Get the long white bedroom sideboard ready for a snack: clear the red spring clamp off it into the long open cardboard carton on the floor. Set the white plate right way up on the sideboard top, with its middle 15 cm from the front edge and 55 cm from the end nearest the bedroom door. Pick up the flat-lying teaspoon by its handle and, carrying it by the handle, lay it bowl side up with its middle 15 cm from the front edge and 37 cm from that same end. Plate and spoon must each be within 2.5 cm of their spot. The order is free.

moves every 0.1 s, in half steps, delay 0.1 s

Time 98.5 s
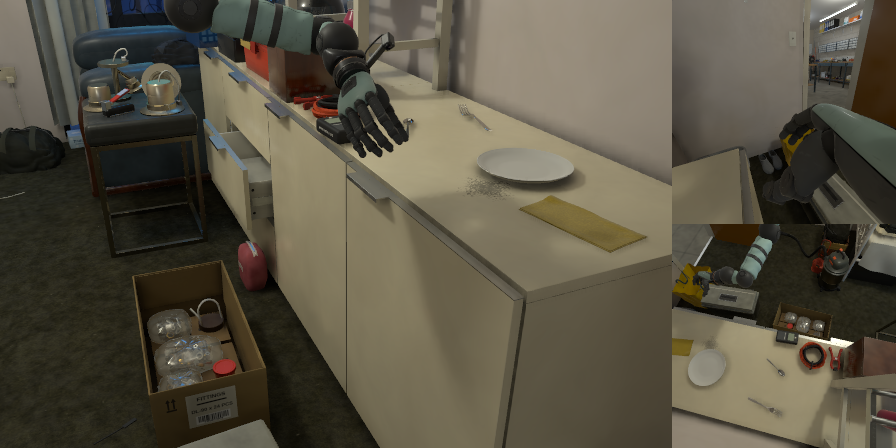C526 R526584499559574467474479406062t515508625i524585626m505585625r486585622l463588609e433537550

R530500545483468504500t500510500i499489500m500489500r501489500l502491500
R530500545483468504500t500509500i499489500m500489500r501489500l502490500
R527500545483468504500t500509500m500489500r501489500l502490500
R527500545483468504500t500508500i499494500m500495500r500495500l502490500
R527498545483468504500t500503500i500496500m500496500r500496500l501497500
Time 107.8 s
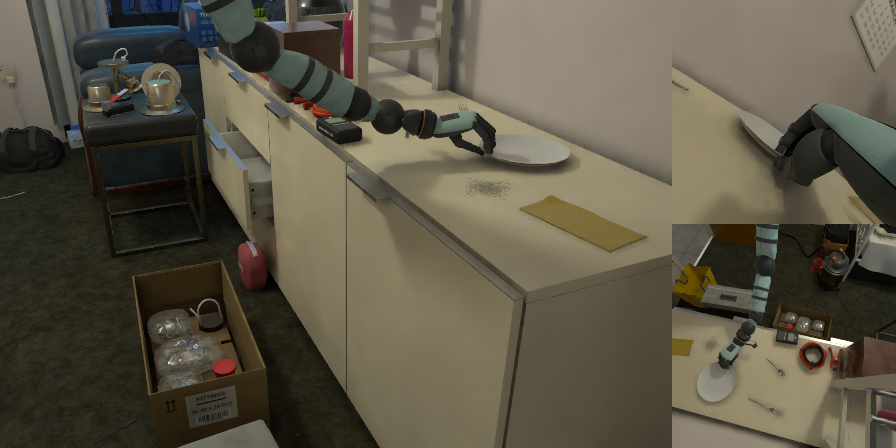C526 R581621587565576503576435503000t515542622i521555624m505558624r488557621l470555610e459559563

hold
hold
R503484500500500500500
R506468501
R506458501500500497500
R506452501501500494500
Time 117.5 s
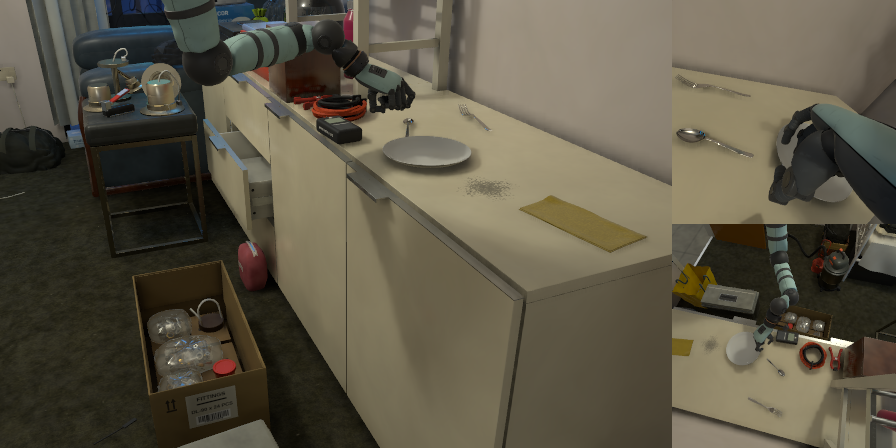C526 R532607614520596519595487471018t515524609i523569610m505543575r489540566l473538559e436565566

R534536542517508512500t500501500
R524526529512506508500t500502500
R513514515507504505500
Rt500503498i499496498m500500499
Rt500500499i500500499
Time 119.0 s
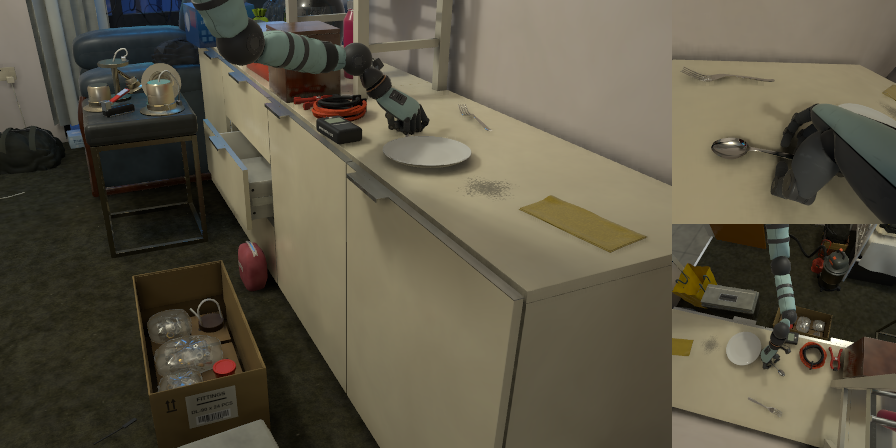C526 R543626633511594533591504460010t516528609i522564609m505543574r489540566l473538559e450558579

hold
Rt500503500i500497500
Rt500504500i500495500
hold
Rt499503501i499495500
Ri499495500
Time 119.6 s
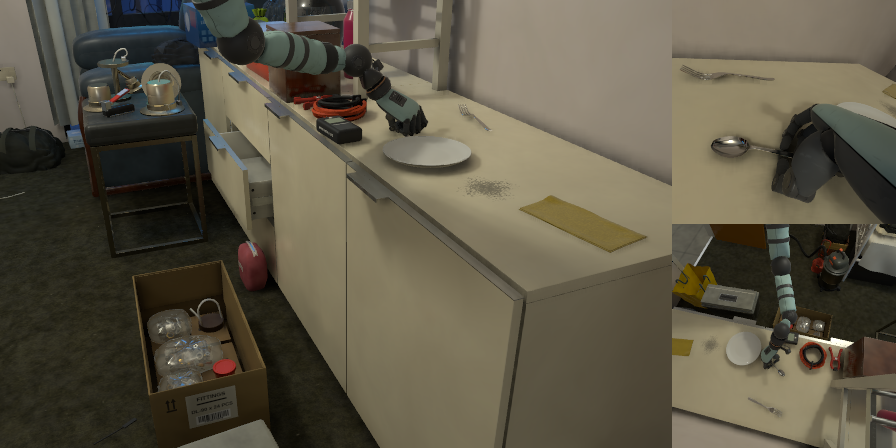C526 R543627634511594533591504459004t516532608i522560609m505543574r489540566l473538559e450558579

Ri500495500
Rt500503500i500495500
Rt500503500i500495500
Rt500504500i500496500
Rt500501499i500498498
Rt501505498i500495496m500500498r500501498l500500498
Rt501508496i499492494m500500497r500500497
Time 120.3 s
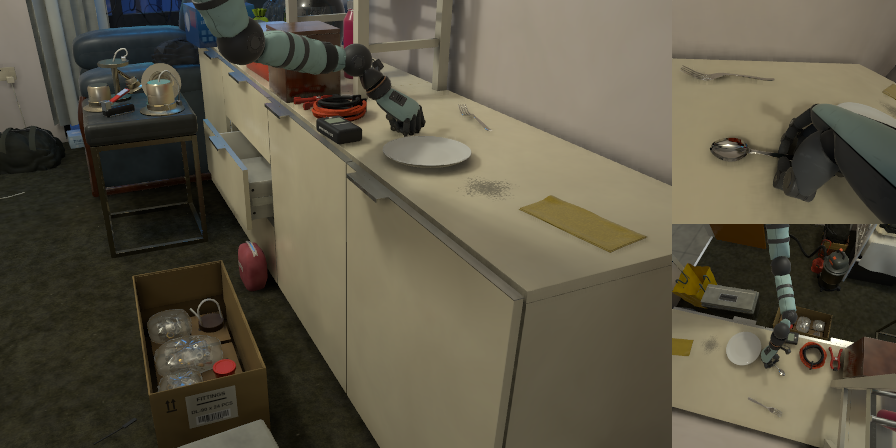C526 R543626634511594533591504459000t516535608i521552610m505543574r489540566l473538559e450558579

Rt501509496m500500497r500500497l500500497
Rt501508497m500500497r500500497
Rt501509497i499492496m500500497r500500497l500500498
Rm500500497r500500497l500500498
Ri499492495m500500497r500501497l500500498
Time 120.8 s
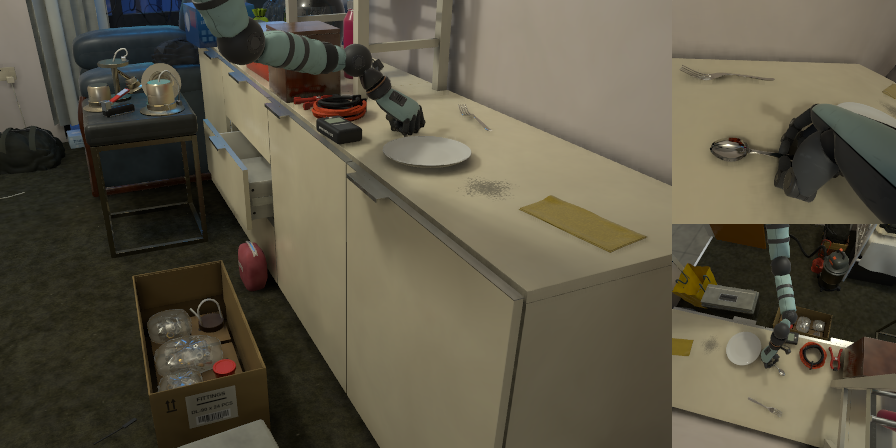C526 R543626634511594533591504459000t515536607i521551609m505543569r489540561l473538556e450558579

R499498498m500500497r500501497l500501498
R499492498
R499482498t502507497i500494496m500500497r500501498l500501498
R501468502t503504498i500497498m500501498
R501464502t502501499i500499499r500501499l500501499
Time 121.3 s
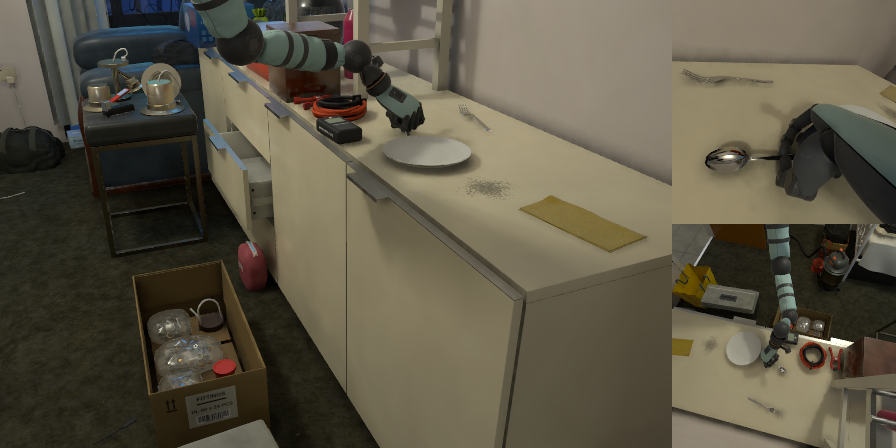C526 R543623633511594533591504459000t514538607i521550608m505543564r488542557l473539552e449559578

R500464500i500499500m500501500r500501500
R500474500r500500501
Rt502502499m500500501
R500498500t502503499i500497499
hold
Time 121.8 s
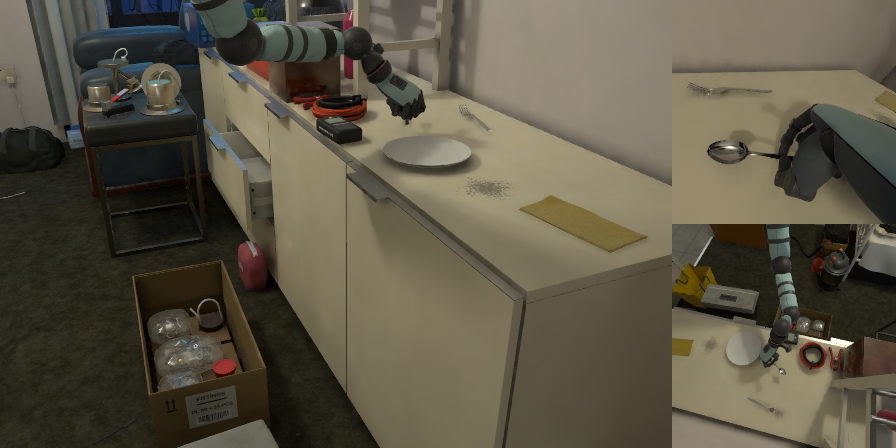C526 R543617634511594533591504459000t515537607i521550609m505544564r488542557l472540552e449559579

Rt501504499
R501498489500502500500
R504496471498506501500
R509492445497514503500
R514486423496520501500
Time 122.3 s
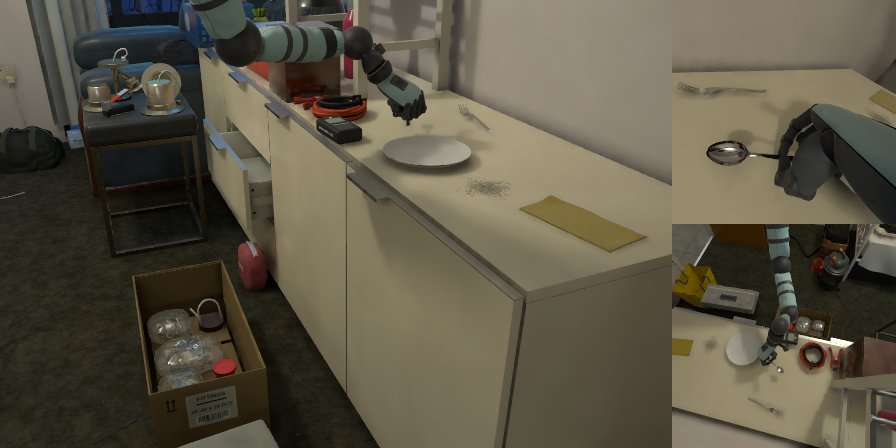C526 R543616629511594532590504456000t515538608i521550609m505544564r488542557l472540552e449559578

R516484406496522501500t501504498i500496498
R518484399496524501500m500500501r500500501l500500501
R520486398496524501500
R520488398497524503500
R522490398498522501500m500500501
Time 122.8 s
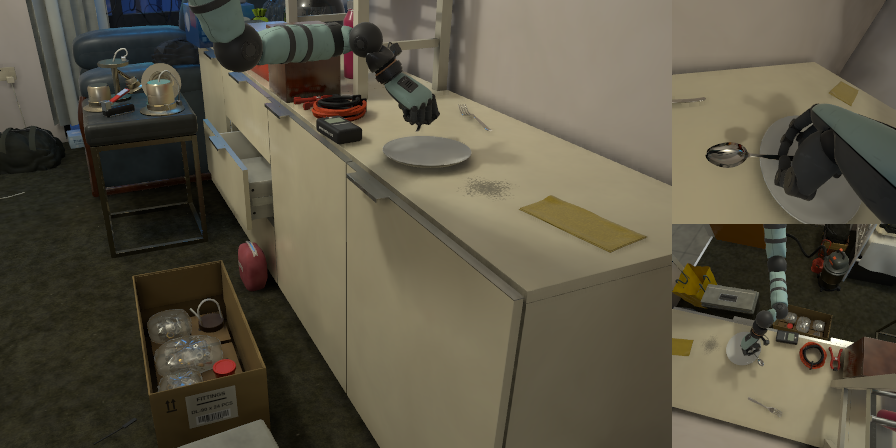C526 R548612602516595526578504438000t515538608i521550609m505544565r488542558l472540553e449561572

R525492399497520500500
R524498397499520498500
R525502399502520499500m500500499
R527504397502518499500
R528506399500516497500
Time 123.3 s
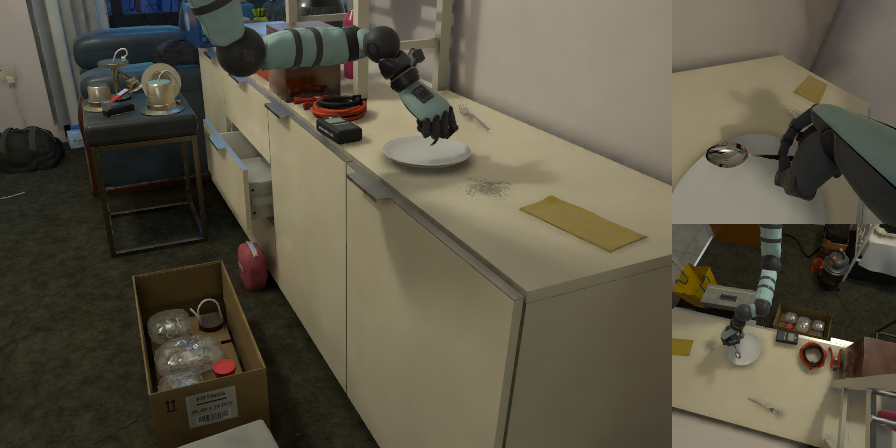C526 R556611573521595522564504424000t515538608i521550609m505544566r488542558l472540553e452561565

R528512399502516496500
R526518400503514497500
R523526408504512499500
R519536422508512504500
R512540446510508510500m500500501r500500501
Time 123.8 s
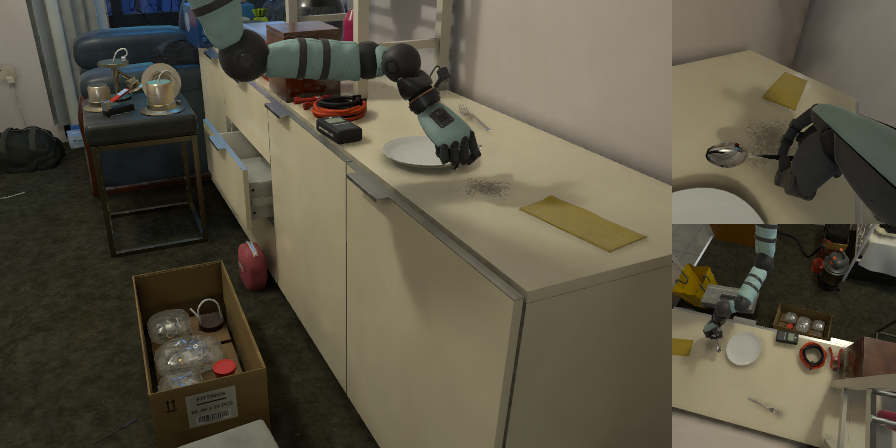C526 R563616547525594523554506416000t515538608i521550609m505544565r488542558l472540553e455562556

R507536474512504511500m500500502l500499501
R501532494510500510500r500499502
R500526500505500506500m500500502l500499502
R500518500
hold
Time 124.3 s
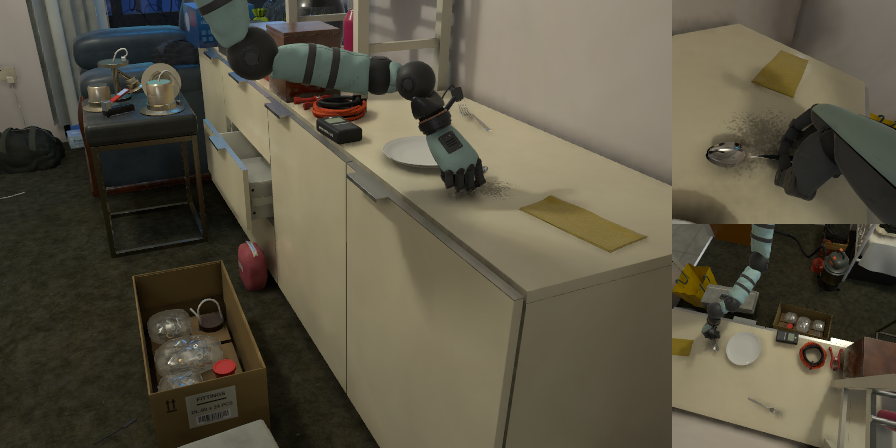C526 R564625541518594530550517415000t515538608i521550609m505544567r488541560l473538554e459560552

Rm500500499r500501499l500501499
Rm500500498r500501498l500501498
hold
Rt501502499i500498499r500499500l500499500
Rt500499500i500499500m500500501r500499501l500499501
Ri500501500
Rt500499500r500500501l500500501
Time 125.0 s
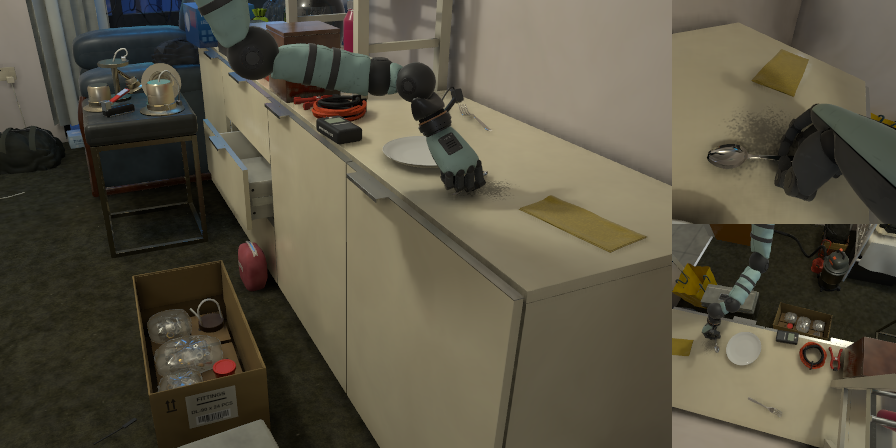C526 R564626541518594529550517415000t515537608i521550609m505544567r488541559l473538554e460560552

Rt500499500i500502500m500500501
Rt500498500i500502500
Rt500494500i500506500
Rt500491500i501511500m500499503r500499503l500500502
Rt500492501i501511501m500499505r500499504l500499503
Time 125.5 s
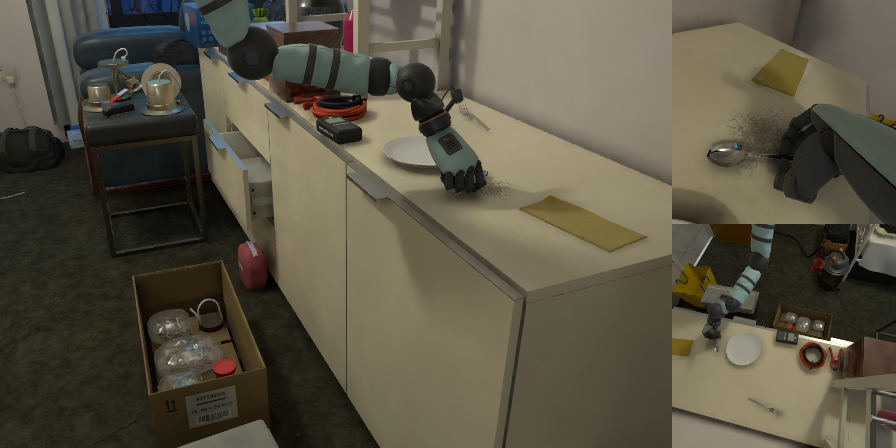C526 R564626541518594529550517415002t515532608i522555609m505544568r488541560l473538555e459560552

Rt501497500m500500505r500499504l500499504
Ri500503500r500500503
Rt500502500m500500502
R500490500
R502474499r500500501
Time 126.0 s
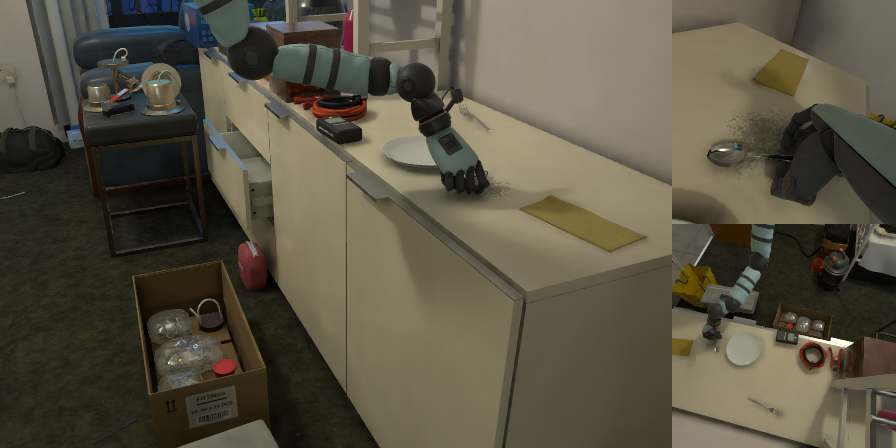C526 R564626541518594529550517415011t515528608i522564609m505544574r489540565l473538559e459560552

R499454498497500497500
R495438497491500489500
R492438496489500486500
R495450497488500489500
R500468497491500492500
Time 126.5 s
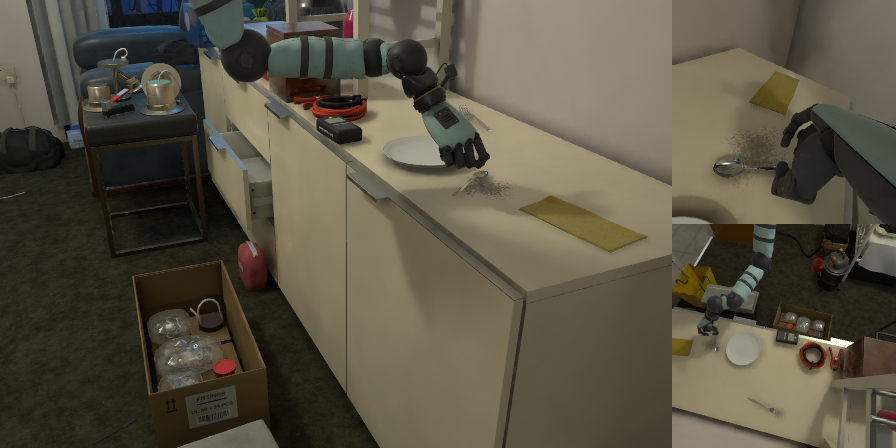C526 R563611540525594524551508414010t515529608i522564609m505543574r489540566l473538559e456561554

R500488500
hold
R500500500
hold
Rt500499501i500501502m500500501
Rt500493508i501510510m500501511
Rt500479515i502525516m500515535
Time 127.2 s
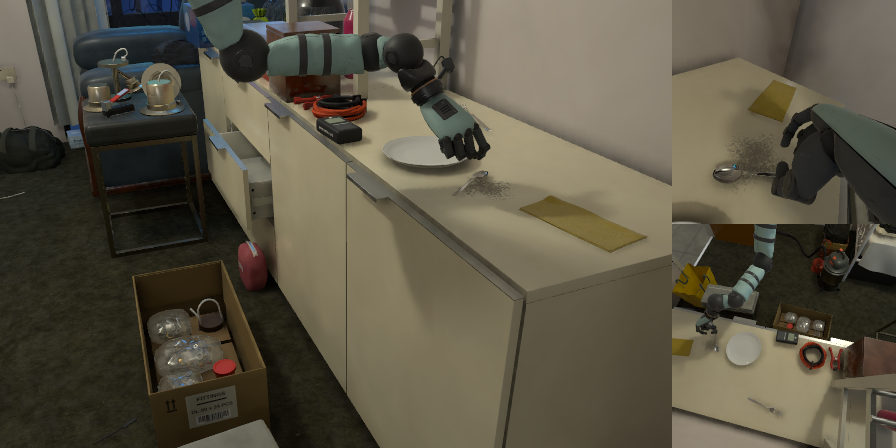C526 R563609540528594521551504414010t515529609i522564610m505543574r489540566l473538559e455561554

Rt500468514i503534512m500537546
Rt500467506i503528504m500557536
Ri501513499m500546515
Ri501505499m500528502
hold
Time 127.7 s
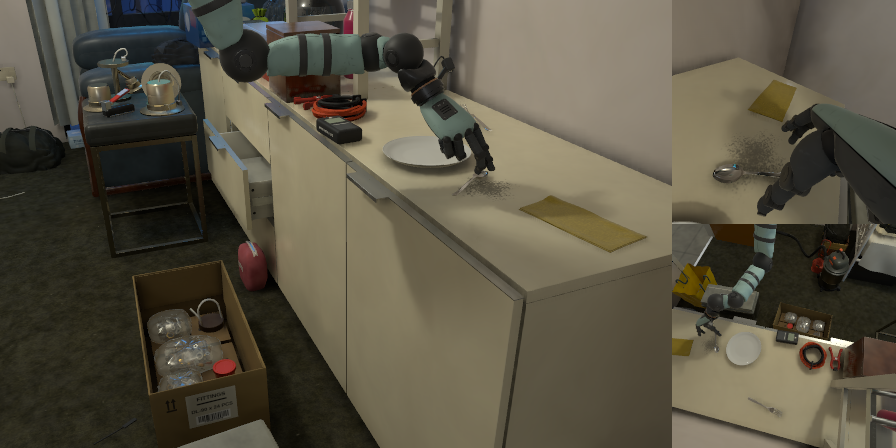C526 R563609540528594521551504414095t515490624i526603625m505596626r489540566l473538559e455561554

hold
R495498512497492500500t500506502i500496501m500495500
R489494527494484499500t500510502i499492501m500490500
R482490544490478498500t500512501i499490501m500488500
R476488556487472497500t500511500i499490500m500489500
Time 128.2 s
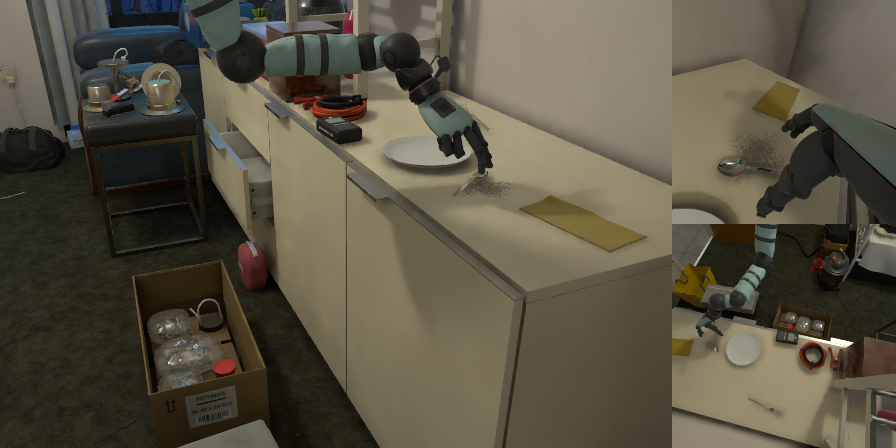C526 R562608543526594520556502417093t515493625i525600626m505601625r489540566l473538559e453562555

R471488563486466499500t500509500i499490500m500490500
R471486565486466499500t500509500i499490500m500490500
R472486567486466499500t500504500i500496500m500495500
R471486568486466499500t500503500i500497500m500495500
R470486567486466499500t500503500i500497500
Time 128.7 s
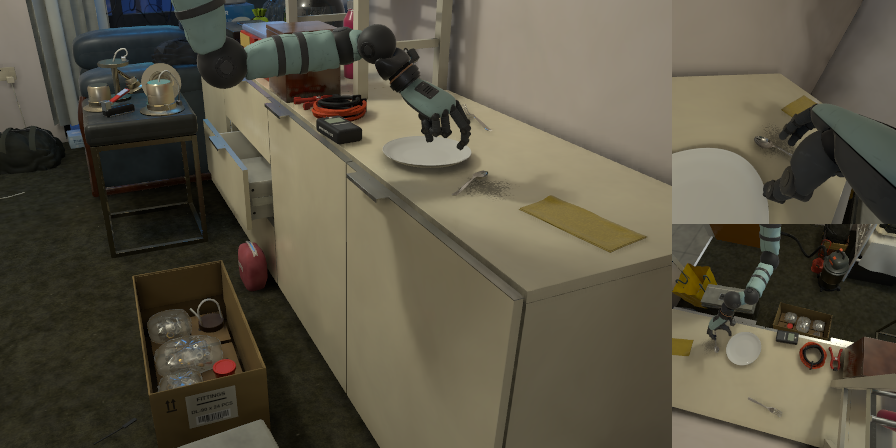C526 R554604560523596515579491439062t515508625i524585626m505585625r489540566l473538559e443565556

R471486568487464497500
R470488567487464497500t500499500i500501500
R468488568487466497500t500503500i500498500m500497500r500500499
R469488570487466497500t500500499i500499500m500499500r500499500
R470490567488464495500t500501500i500499500m500499500r500499500
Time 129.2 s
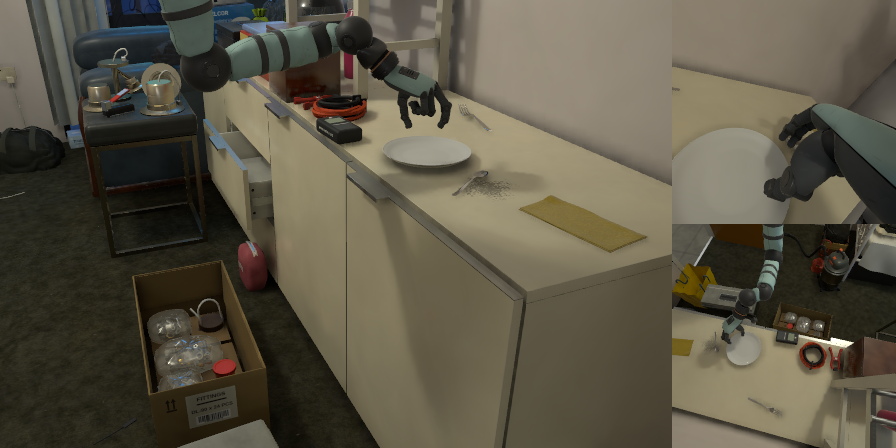C526 R546601579521597509594483470057t515510625i524583626m505581625r489540566l473538559e435567556

R468492565488464495500m500501500r500500501
R467492566489466496500t500501500r500501500
R470490567489466496500t500501500
R468492565488464495500
R468494565489464493500
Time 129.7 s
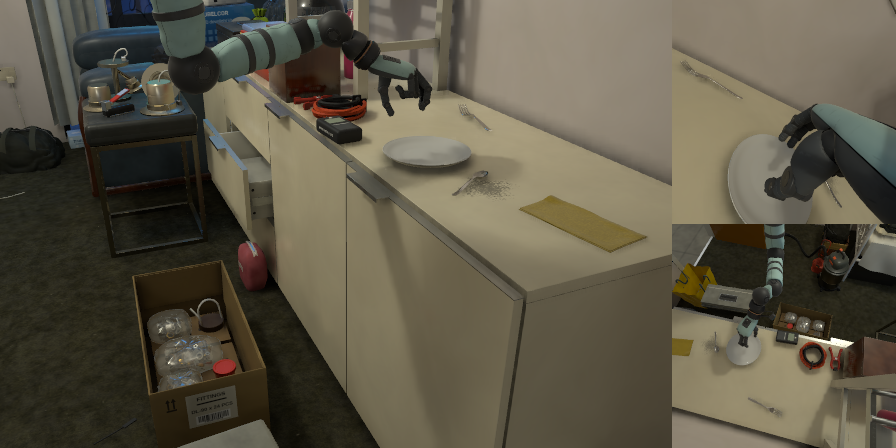C526 R538598595523597505597477502055t515512625i524582626m505581625r489540566l473538559e430567555

R467494564489466493500
R469496562489466493500
R470496564489464493500
R469498562489466493500
R469498562491466492500
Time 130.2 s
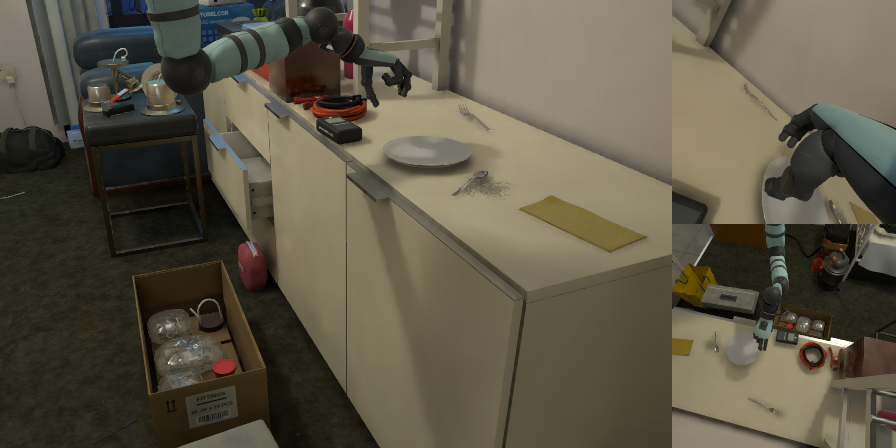C526 R528597615529596502587473540055t515512625i524582626m505581625r489540566l473538559e427568554

R469498562491464492500
R470500558491464492500
R470502561491466492500
R470504561491466489500
R470502561492464491500
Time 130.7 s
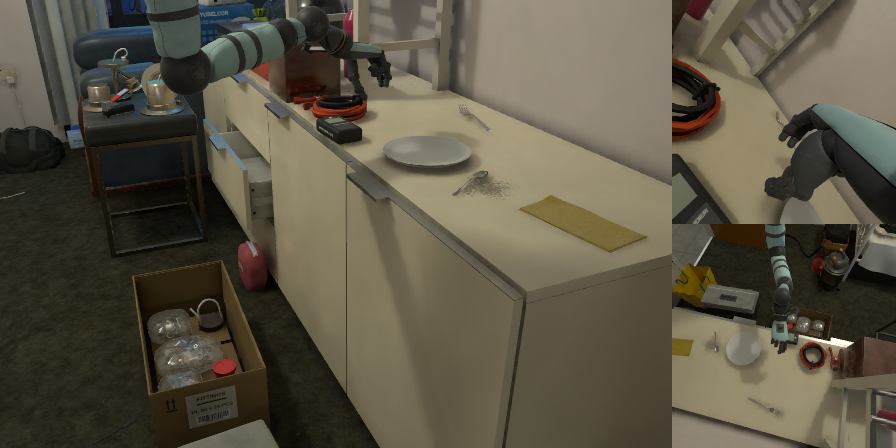C526 R520596632535593503567473569055t515512625i524582626m505581625r489540566l473538559e426568554

R469504560492464491500
R470504561492466491500
R470506561492466491500
R470506561494464489500
R469506560494464489500
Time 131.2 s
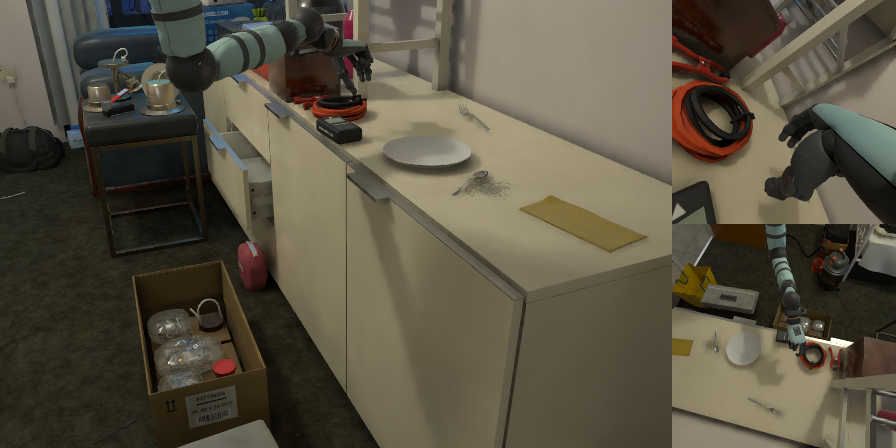C526 R512597649543590508537474589055t515512625i524582626m505581625r489540566l473538559e429567557

R469508560495464491500
R470508561495464491500
R469510560494464489500
R469510560495464491500
R469512560495464491500
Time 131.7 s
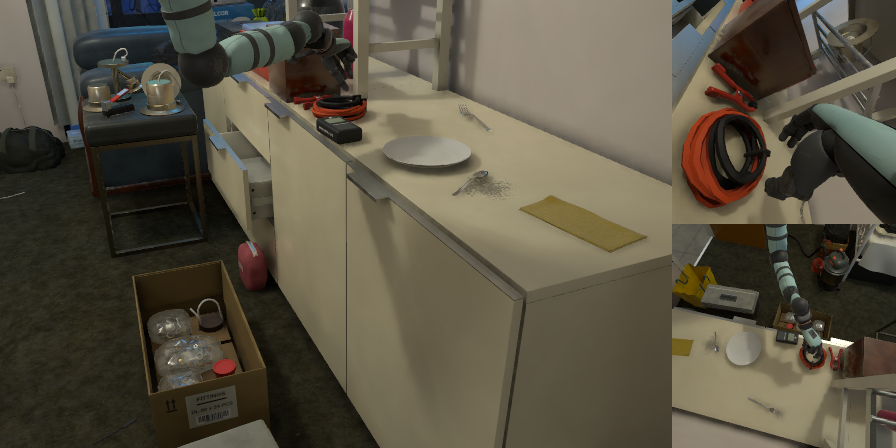C526 R504599665547586517505477597055t515512625i524582626m505581625r489540566l473538559e434566564

R470514558495466491500
R468514558495466491500
R469514557495464491500
R468516555497464490500
R469518554497464490500
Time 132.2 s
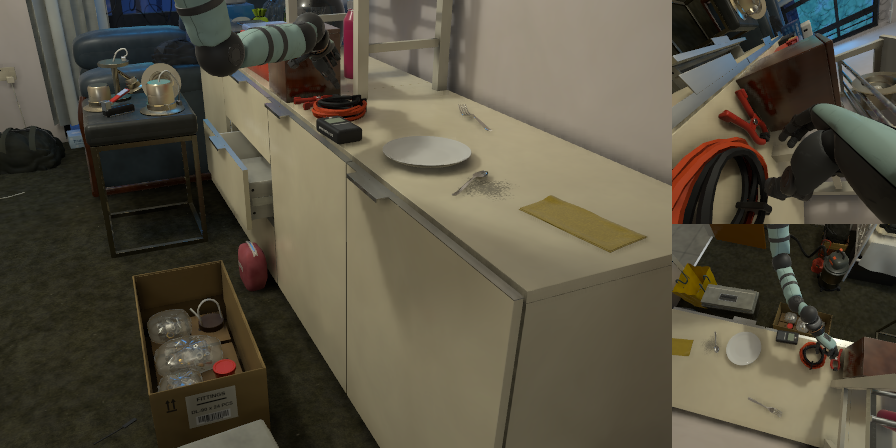C526 R494603684547583530467485593055t515512625i524582626m505581625r489540566l473538559e441562574

R468522552495464491500
R473520549496466493500
R477516538498474494500
R484510524499482496500
R492506512499490498500
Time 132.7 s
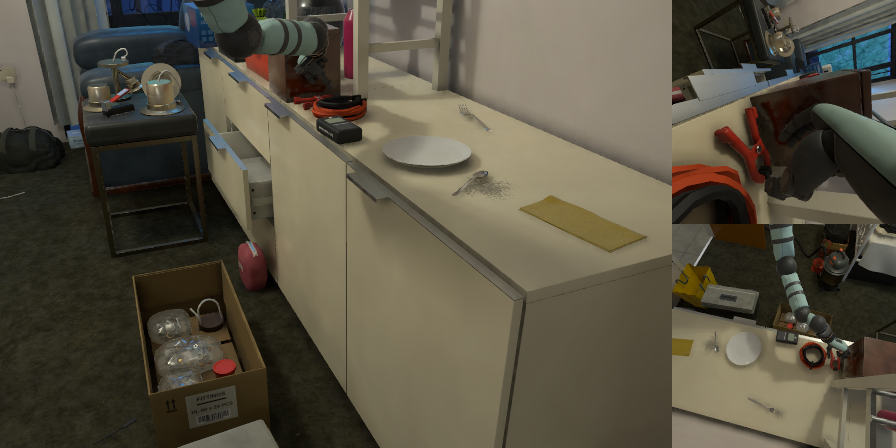C526 R486608697543580541440491580055t515512625i524582626m505581625r489540566l473538559e448556586

hold
hold
hold
R498504501500506500500
R497510503500514500500
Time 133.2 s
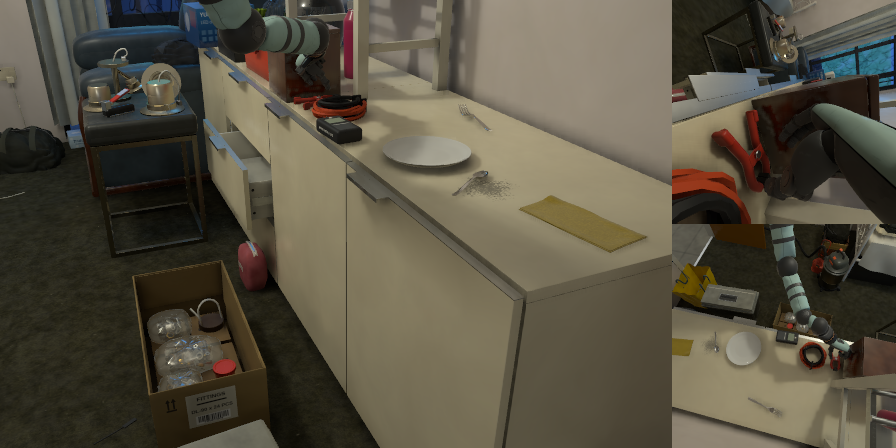C526 R485609699542580543435493576055t515512625i524582626m505581625r489540566l473538559e450555588

R494514505500522500500
R495516507500528500500
R495518507500528500500m500501500
R495520509500526500500
R496524508499518498500m500503500
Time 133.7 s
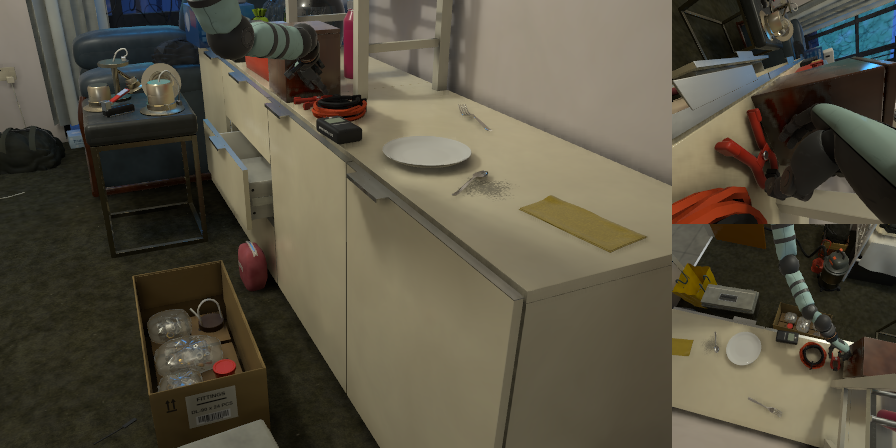C526 R484613699549580534452492587054t515512625i524582626m505580626r489540566l473538559e443557586

R497532505m500504500
R498532504499502498500
R497530503m500504500
R498518501
hold
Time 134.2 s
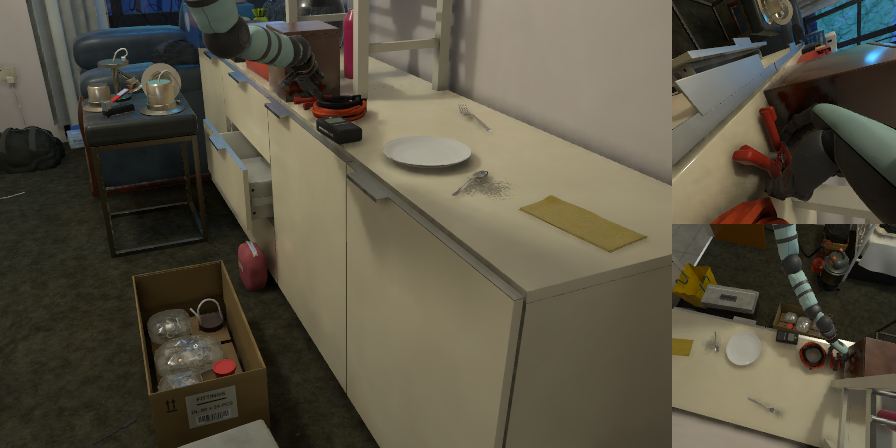C526 R484621700552580530459492591055t515512625i524582626m505582626r489540566l473538559e441557588

hold
Rt500502500i500499500m500499500
Rt500505500i500496500m500495500
hold
Rt500504500i500495500m500495500
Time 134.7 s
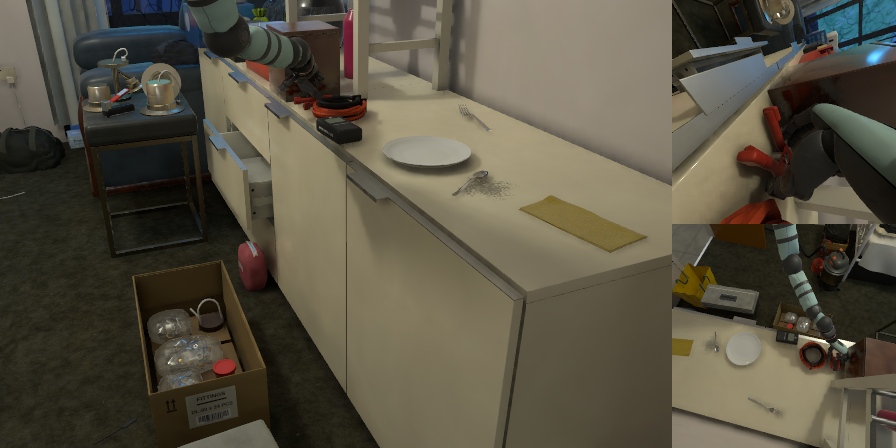C526 R484622700552580530459493591055t515513625i524582626m505583626r489540566l473538559e441557589

Rt500504500i499495500m500495500
Rt500499500i499494500m500499500
Rt500506499i500496499m500496499
Rt502524495i499490498m500489497r500500498l500500498
Rt504539488i499483496m500482494r500500497
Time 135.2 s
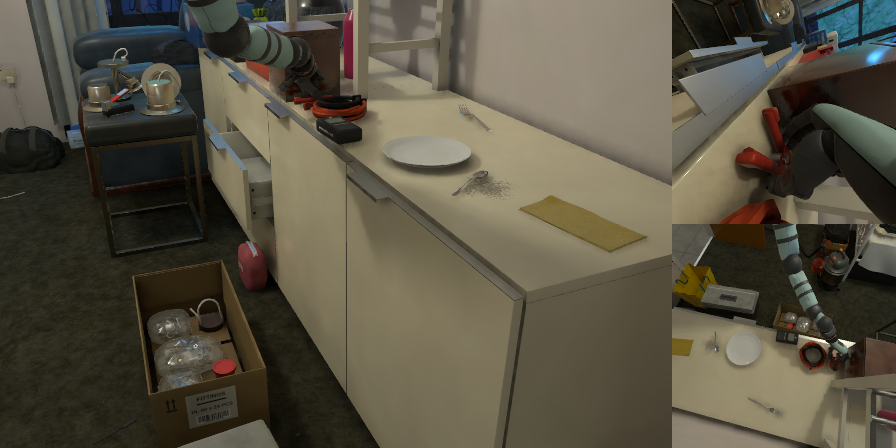C526 R484622700552580530459493591046t515515625i523576626m505577626r489540566l473538559e441557589

Rt504542485i498480495m500481493r500500497l500500497
Rt504542484i498477494m500478492r500500497
Rt504541485r500500497l500500498
Rr500500497l500500498
Rt504534489i498481495m500481494r500500497l500500498
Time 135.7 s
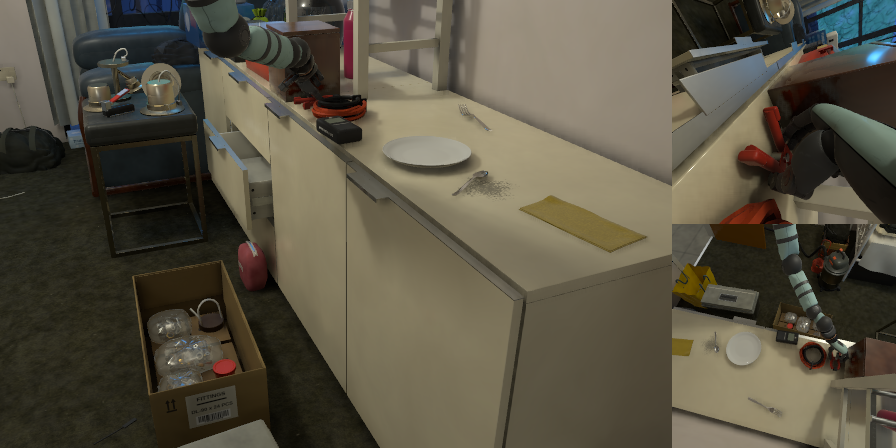C526 R484622700552580530459493591042t514519624i523576625m505577625r489540562l473538556e441557589

Rt503530491i499483496m500483495r500501497l500501498
R500498500r500501497l500501498
R500482500l500501498
R500464500
R501442502m500484495r500501499l500501499
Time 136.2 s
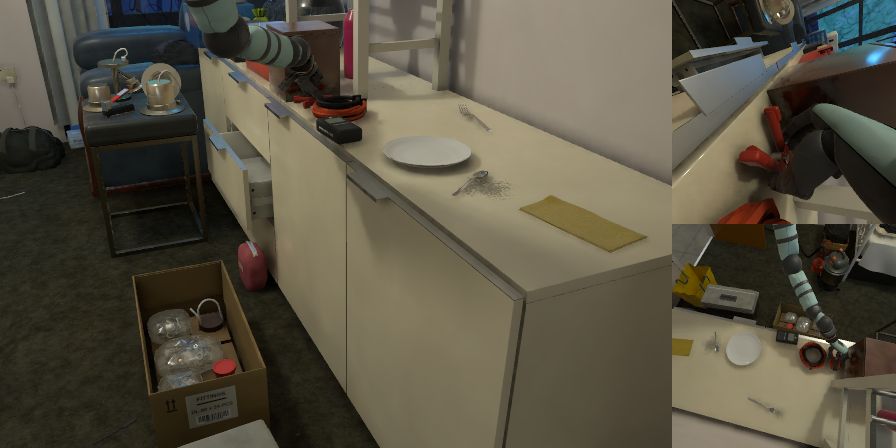C526 R484621700552580530459493591043t514519624i523576625m505576625r488541557l473538553e441557588

R500428500
R498434501t504534490i498481496m500482495r500501499l500501499
R501450502t505538487i498479495m500480494
R501472502t505541485i498477494m500478493
R500490500m500478492
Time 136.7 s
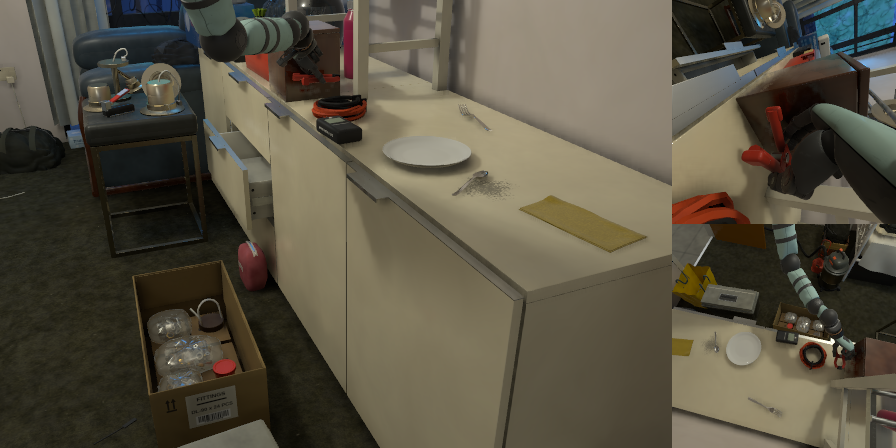C526 R484604700552580530459493591042t514519624i523576626m505576625r488543556l472540551e440558586

hold
Rt506541485
hold
hold
R484504487500498500500
